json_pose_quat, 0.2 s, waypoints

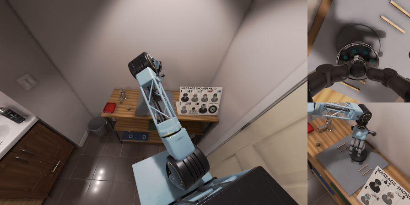R 845 -188 160, 0 0 -100, -100 -6 0, 26, tips 0 -27 157, 30 96 176, 0 22 159, -30 95 175. Camera 14 174 908, 63 -25 -73, -37 -93 0
{"arm": {"position": [0.845, -0.188, 0.160], "rotation": [0.001, 0.728, -0.685, -0.002], "gripper": 0.026, "thumb": [0.000, -0.027, 0.157], "index": [0.030, 0.096, 0.176], "middle": [0.000, 0.022, 0.159], "ring": [-0.030, 0.095, 0.175]}}

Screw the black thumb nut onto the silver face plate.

{"arm": {"position": [0.845, -0.189, 0.159], "rotation": [0.002, 0.727, -0.686, -0.001], "gripper": 0.037, "thumb": [0.000, -0.030, 0.157], "index": [0.030, 0.113, 0.166], "middle": [0.000, 0.029, 0.159], "ring": [-0.030, 0.115, 0.165]}}
